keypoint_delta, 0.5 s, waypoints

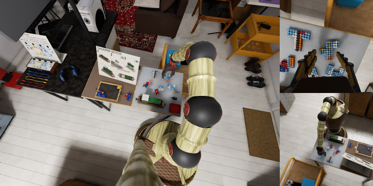R 282 952 555, 0 100 -1, 100 0 5, 75. Base. Camera 1003, 0 93 36, 100 0 0

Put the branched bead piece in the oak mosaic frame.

R499526502500501501500501500 B500500500
